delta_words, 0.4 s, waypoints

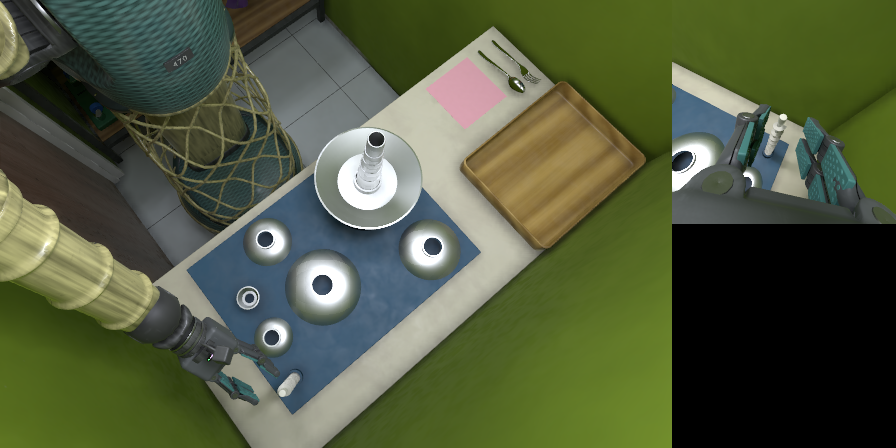R -146 807 -94, 61 63 -48, -62 0 -79, 46. Camera 1116, 0 97 23, 100 0 0

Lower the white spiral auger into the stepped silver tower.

R right 45 down 24 near 34 tipaway 0 close 17
